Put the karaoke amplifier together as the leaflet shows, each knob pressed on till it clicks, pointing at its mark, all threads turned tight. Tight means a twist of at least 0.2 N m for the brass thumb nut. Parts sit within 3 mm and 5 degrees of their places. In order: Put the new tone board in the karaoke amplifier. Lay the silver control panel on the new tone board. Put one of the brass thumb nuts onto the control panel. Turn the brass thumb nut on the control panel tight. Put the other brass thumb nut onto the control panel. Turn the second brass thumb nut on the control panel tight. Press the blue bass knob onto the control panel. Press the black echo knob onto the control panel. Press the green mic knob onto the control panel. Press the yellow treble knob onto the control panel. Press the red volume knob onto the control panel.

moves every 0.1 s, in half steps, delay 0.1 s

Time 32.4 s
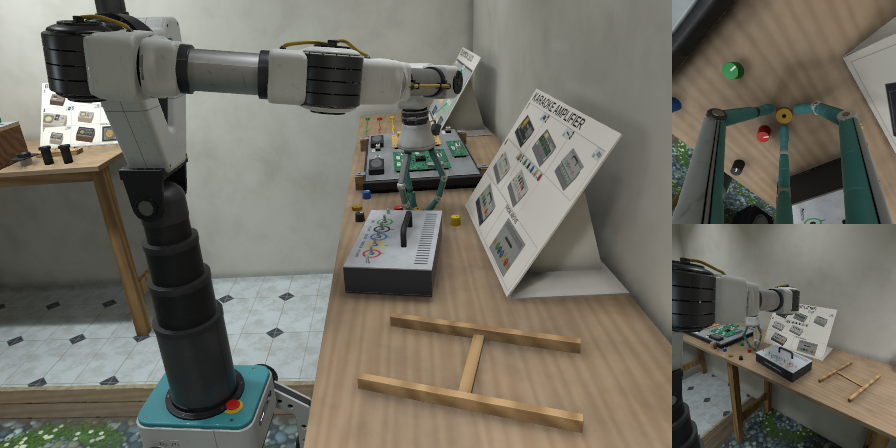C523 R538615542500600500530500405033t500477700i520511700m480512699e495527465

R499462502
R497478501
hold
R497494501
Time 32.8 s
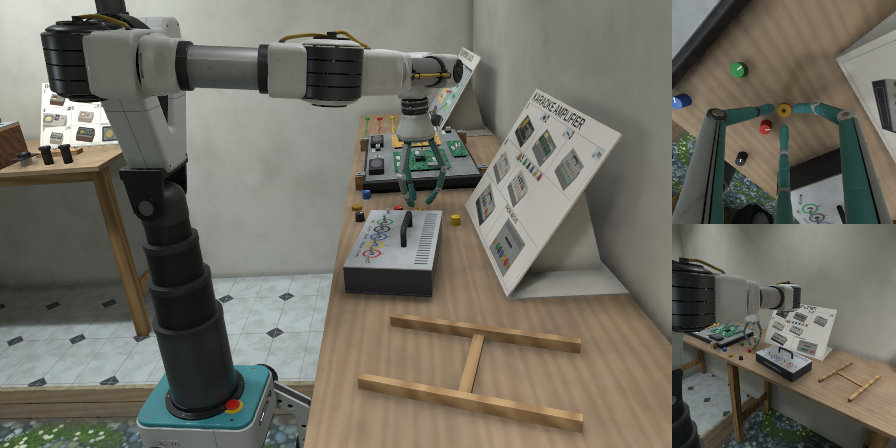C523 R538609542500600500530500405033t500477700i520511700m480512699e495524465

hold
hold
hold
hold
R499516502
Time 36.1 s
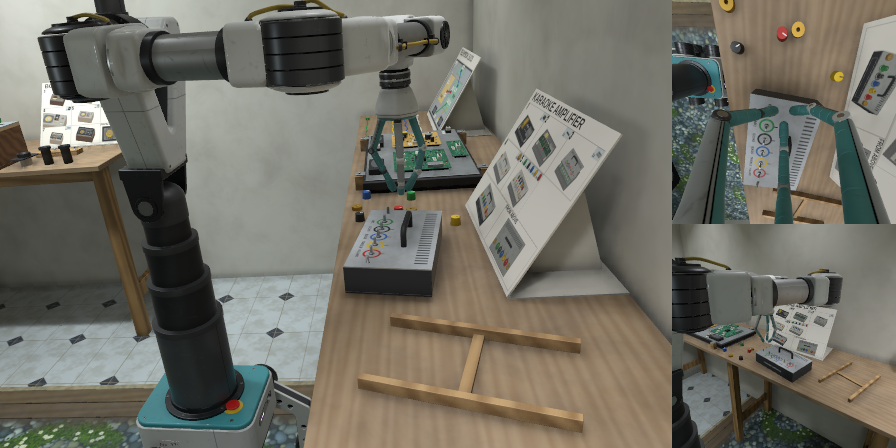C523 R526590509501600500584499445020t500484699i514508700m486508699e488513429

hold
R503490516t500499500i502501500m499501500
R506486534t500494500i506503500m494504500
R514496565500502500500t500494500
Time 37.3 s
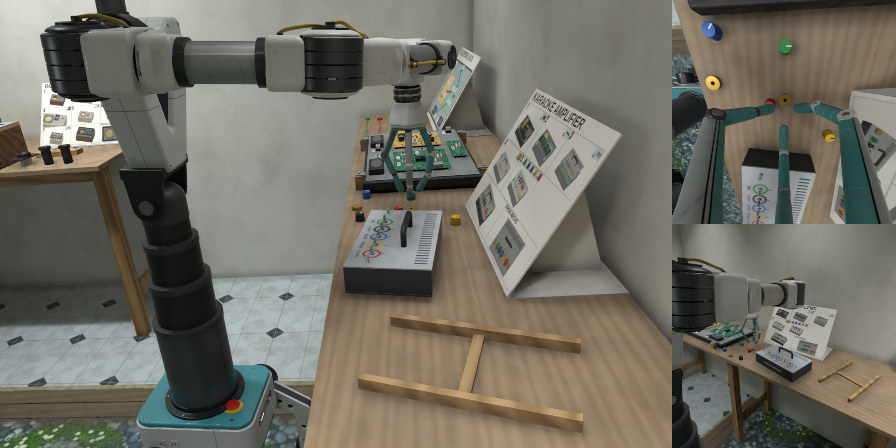C523 R534604542499600500580501440033t500477699i520511700m480511699e495520461

R501528509
R499514504
R497506501
hold
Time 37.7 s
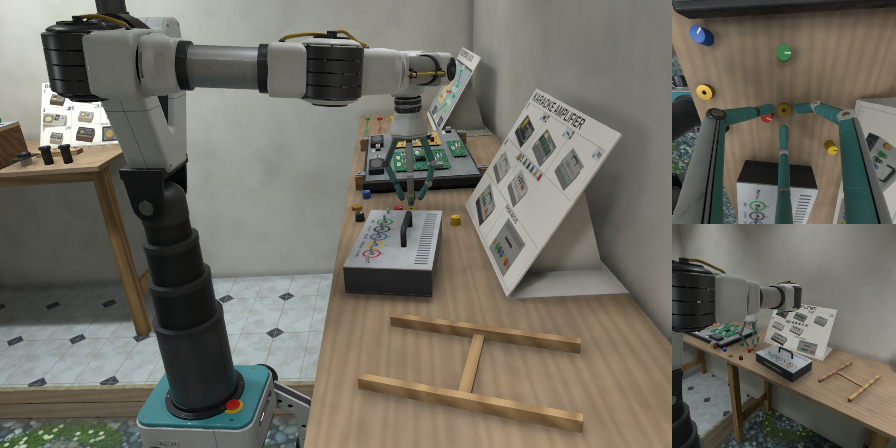C523 R534609543500600500580501440033t500477699i520511700m480511699e495524464

hold
hold
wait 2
R498514499498512499500
R498530499498522499500
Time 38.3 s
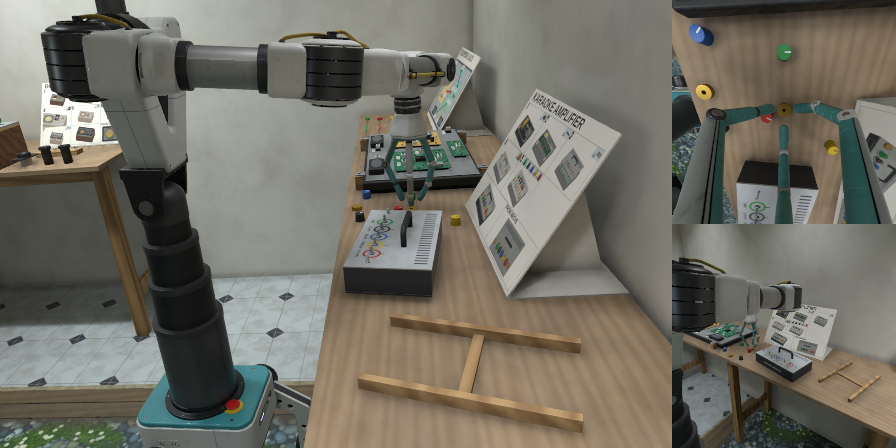C523 R534609543500600500580500440033t500477699i520511700m480511699e495524463

R498540499498522499500
R497534501
R497522501
hold
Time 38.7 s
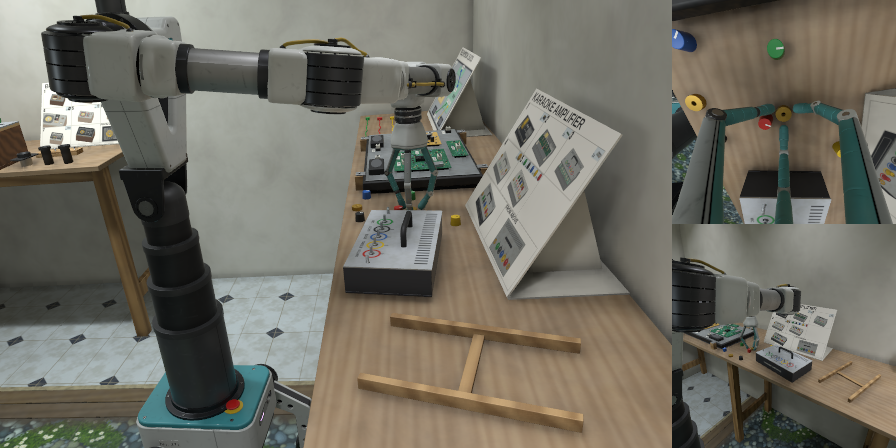C523 R534615543500600499573500432033t500477699i520511700m480511699e495527464

hold
Rt500502500i498499500m502499500
R497502501500500500500t500504500i496498500m504498500
Rt500504500
Rt500504500i496498500m504498500
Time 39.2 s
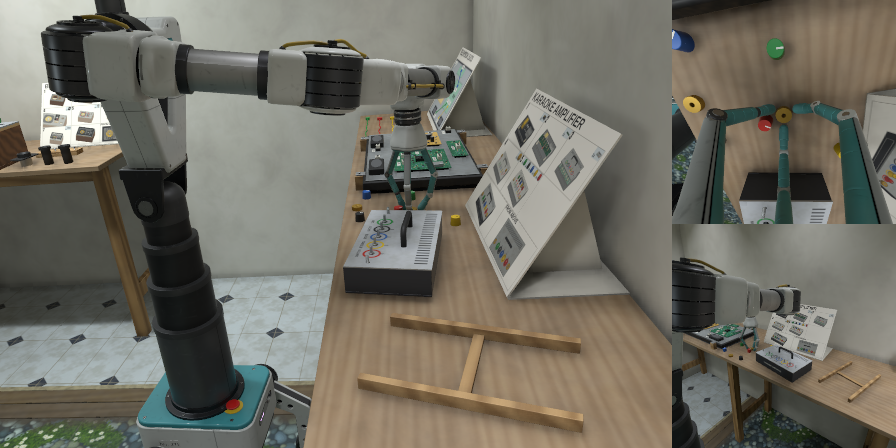C523 R534615543500600500573500432030t500479699i519511699m481511699e495527464

Rt500507498i492495497m509495497
Rt500519493i476486490m524486490
R499498502t500526489i467481484m531482484
R497478501t500524491i470482486m528484487
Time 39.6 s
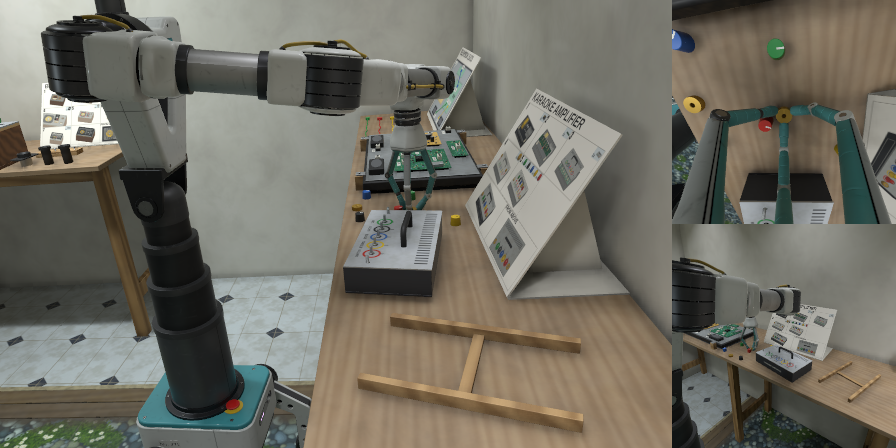C523 R534616543500600500573500432019t500484698i514509698m487507698e495527464

R497454497500496500500t500522492m526485488
R492420486500488500500i472480486
R487398467500478500500
R476396433500468500500
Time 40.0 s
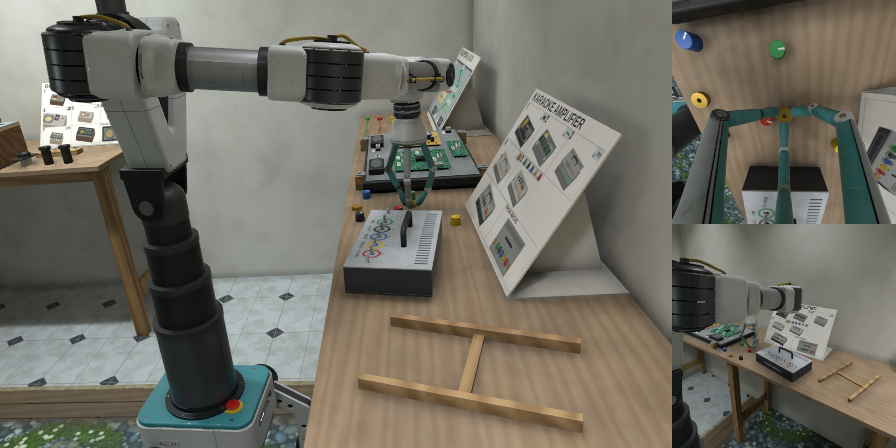C523 R534610542500600500574500433018t500485698i514510698m488507698e495524463

R465408401500460500500
R454436373499452502500
R450456361499448502500
R446472355499444502500
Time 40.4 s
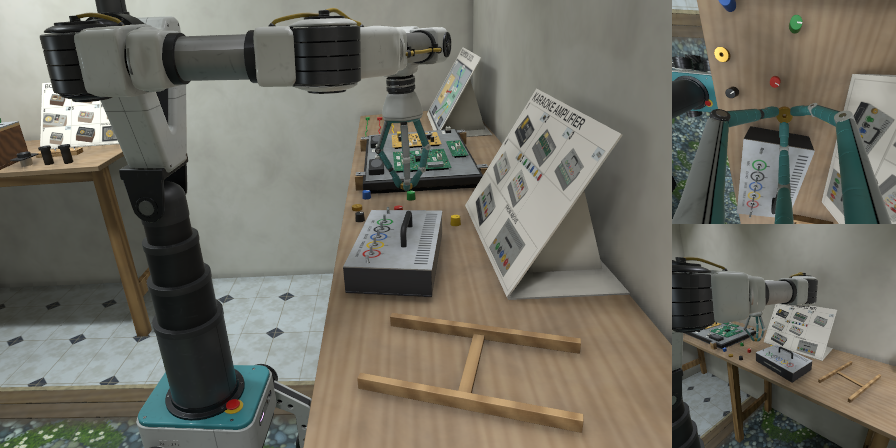C523 R530595528501600500587499450018t500485698i514509698m488507698e494516446

R446476354497442501500
R446478354497440501500
R448478354497440503500
R448478354499440504500
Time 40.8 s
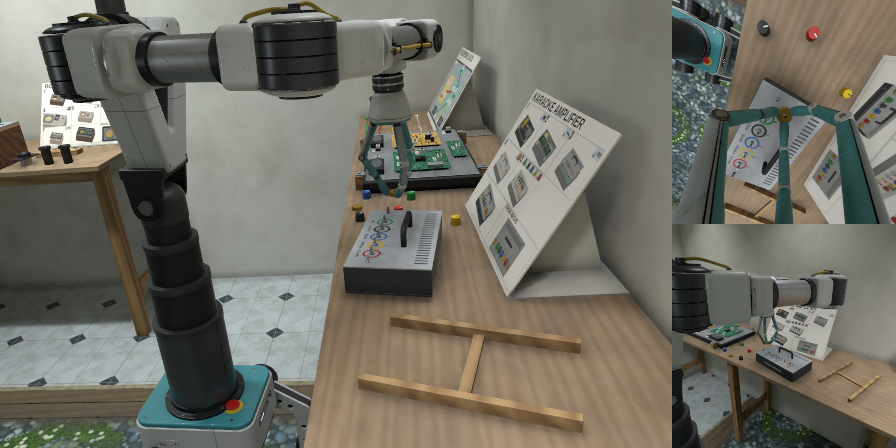C523 R521591503501600500598499481018t500485698i514509698m488507698e485513422

R448478354499442502500
R446478354499444502500t500520492i473480486m526486488e394486379
R448482356497448501500
R449498363497454501500
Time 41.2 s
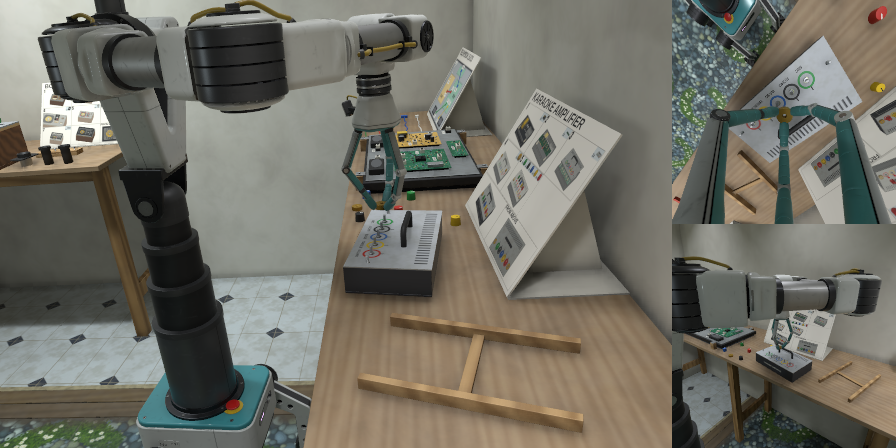C523 R513587479501600501599499514018t500485698i514509698m488507698e470512400

R454520378497462501500t500522492i470480485m527485487
R467540413499470502500
R481548448499480502500
R491544479497488501500
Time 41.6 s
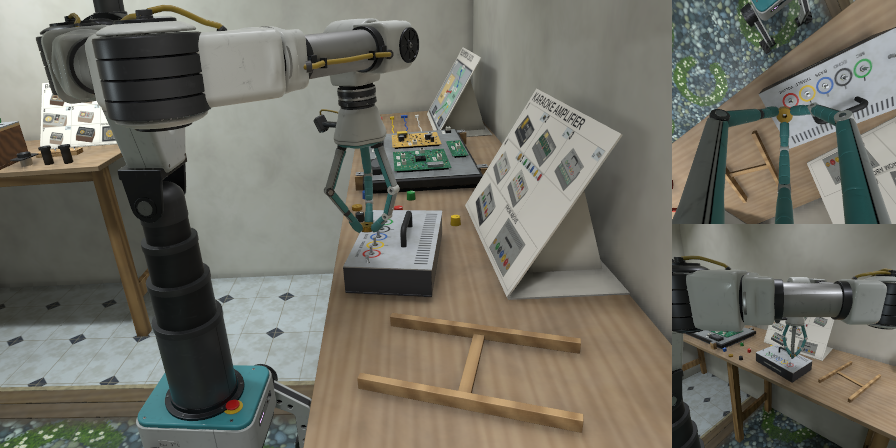C523 R505589457501600500593499537018t500485697i514508698m489508698e453512386

R496532494
R497516501
hold
hold
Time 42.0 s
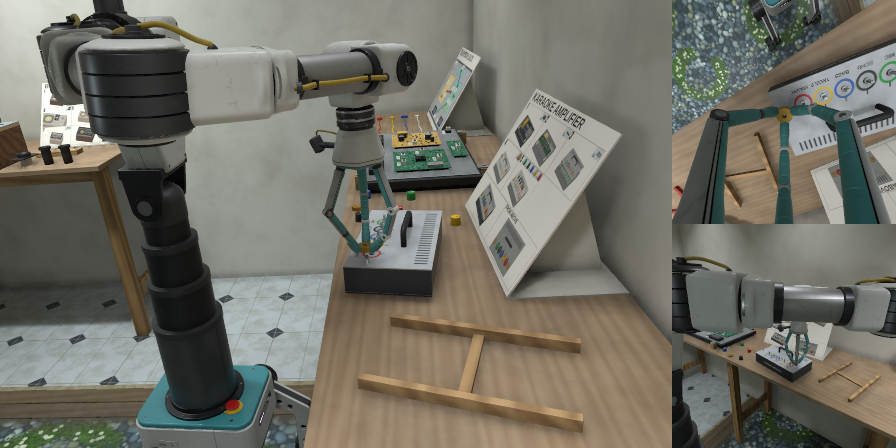C523 R504596454500600500591500542018t500485697i514508698m489508698e451515385

hold
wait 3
R500508500
R501518498i470479484m527484487
R499524497
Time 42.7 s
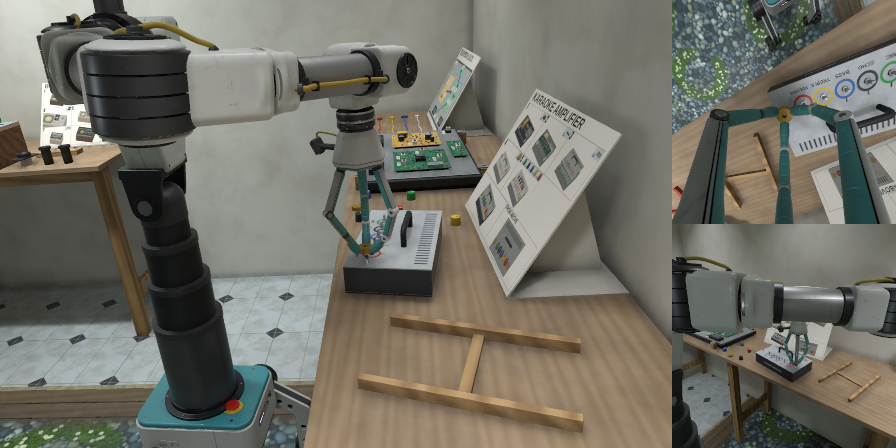C523 R505597454500600499591500542018t500485697i514508698m489508698e451515385

R498522499500508500500
R497514501500548500500
R497506501501594498500e493504495
R495502502501632498500
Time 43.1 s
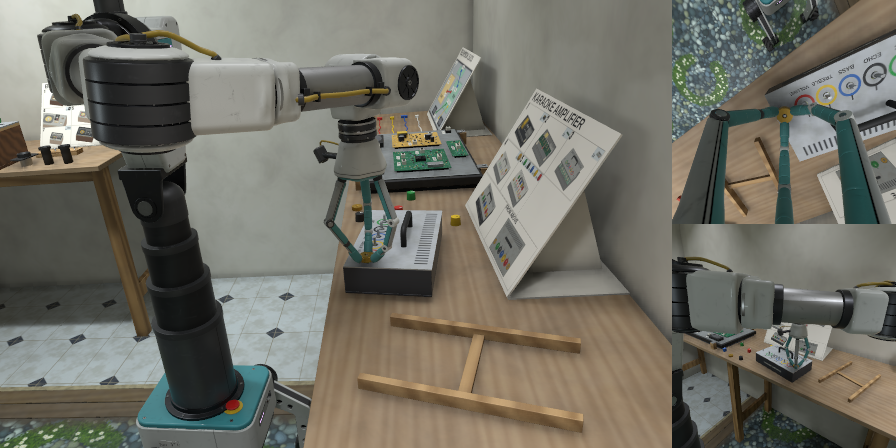C523 R505600454500600500595500530018t500485697i514508698m489508698e451516385

R495498502501648498500
R497498503502652501500e496502499
R497498503502652501500
R497498503500652500500
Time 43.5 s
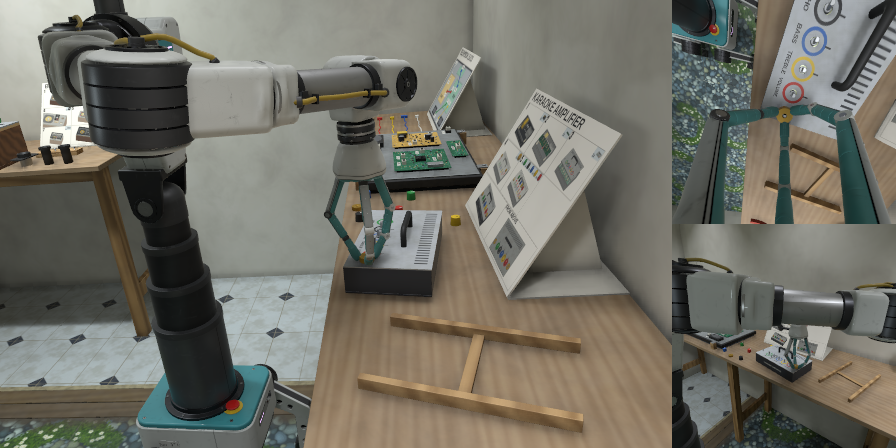C523 R504601454500600500587500450018t500485697i515508698m489508698e450517384

R499498504500652500500
R499498504500652500500
R499498504500652500500e496506499
R499496504500652500500t501522492m526483487
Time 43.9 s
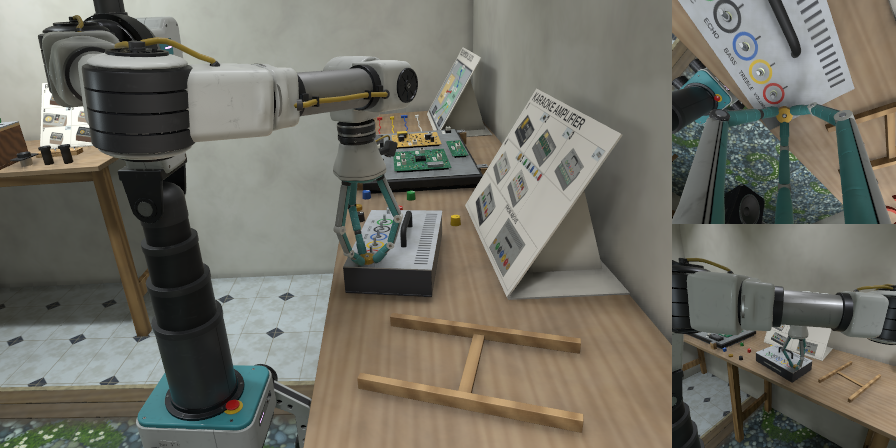C523 R504601454500600500519500402018t500485697i515508698m489507698e450518384

R499496504500652500500
R499498504500652500500
R499498502498652499500e498506499
R501498503498652499500
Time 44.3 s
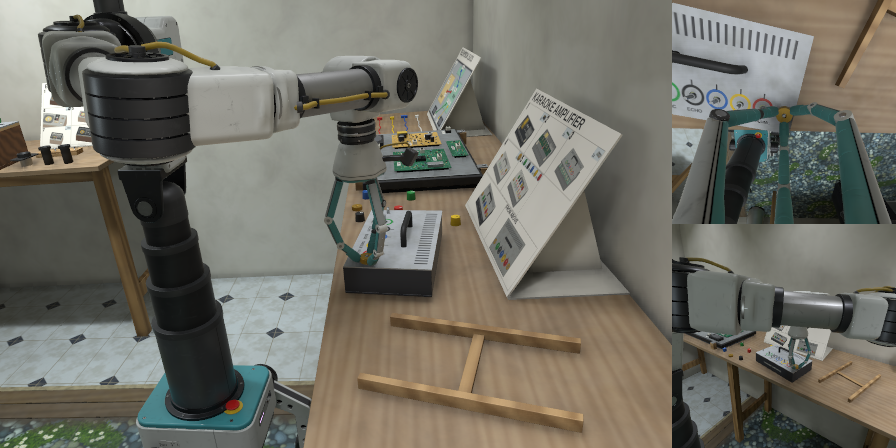C523 R504601454500600501437500422018t500484698i514508698m488507698e450519385

R501498503498652499500
R501498503500654500500e495502496
R500498500500654500500
R500498500500654500500
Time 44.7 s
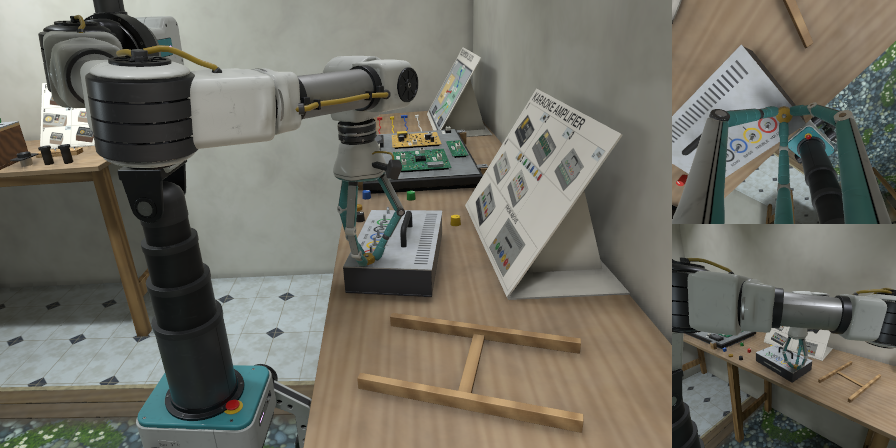C523 R505601455500600500400500498018t500484698i514508698m488507698e451520385

R500498500500652500500
R498498499500652500500
R498498499500652500500e494506498
R498498499500652500500
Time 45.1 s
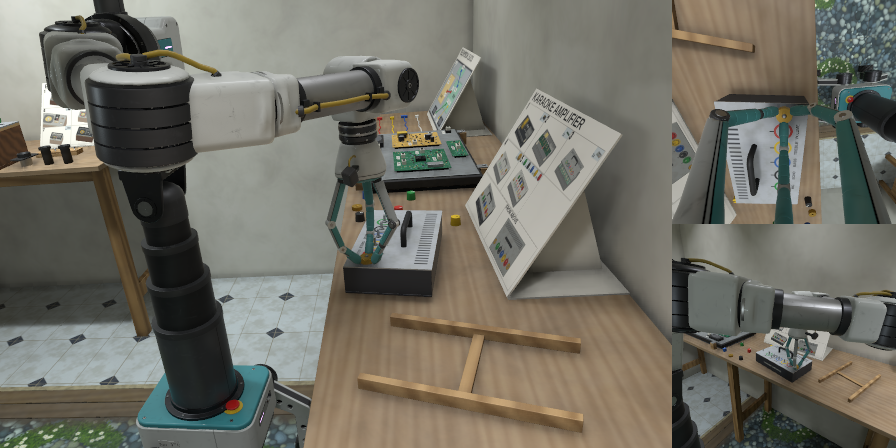C523 R505601455500600500434500575018t500484698i514508698m488507698e450521385

R498498499500652500500t501522492i470478484m527485487
R496498499500654500500e494504498
R496498499500646500500
R496498500500604500500
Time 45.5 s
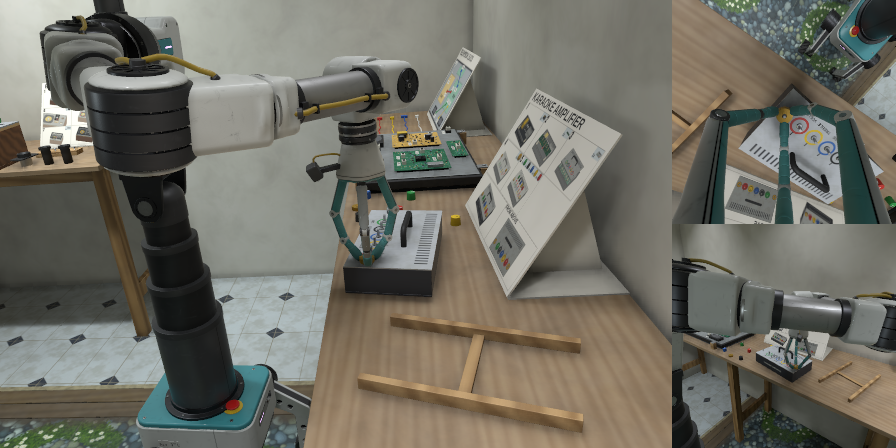C523 R505601454500600500515500599018t500485698i514508698m488507698e450522385

R496498500500558500500t501522493i470479485m526484488
hold
hold
Rt501520493i472479486m524485489
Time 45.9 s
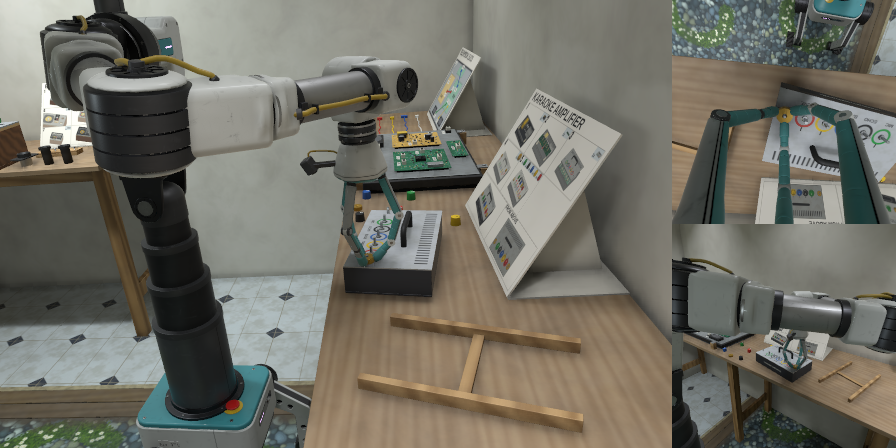C523 R505601454501600500549500587018t500485698i514509698m488508698e450522384

R497498501t501518494i473480487m523486490
R497496501t501509497i486490494m512493495
R497492501t500501500i499500500m501500500
R497488503500472500500t500499500i501500500m499500500
R497486503500424500500t500498500i501500500m499500500
R496488505500380500500t500498500i501500500m499500500
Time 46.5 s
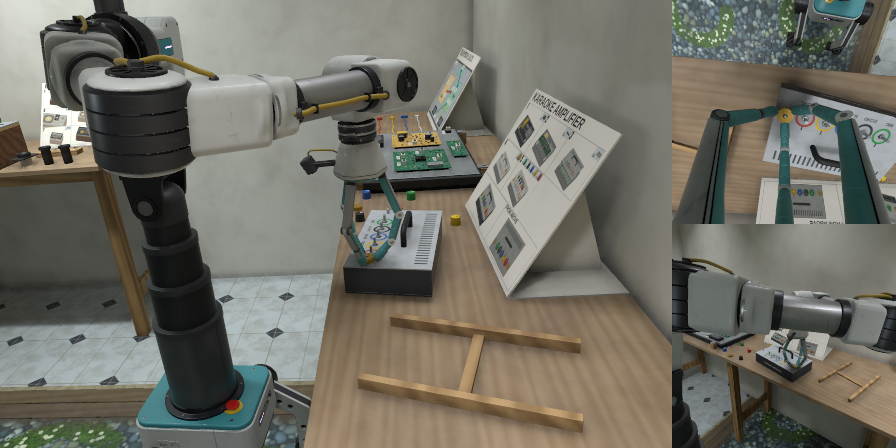C523 R505600454500600500547500588021t500484698i516510699m487509698e449522384

R496490505498356499500e499488497
R497494503498348499500m500500499e502488501
R497496503498344499500
R499498504500344500500
